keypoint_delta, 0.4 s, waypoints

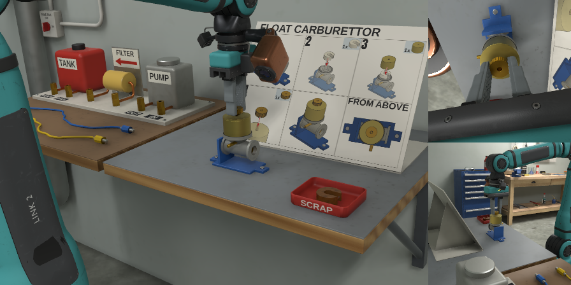R 28 301 1031, 0 100 0, 55 0 83, 24. Camera 1231, -2 34 94, 100 6 0

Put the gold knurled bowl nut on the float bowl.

R500500500486499528515499470
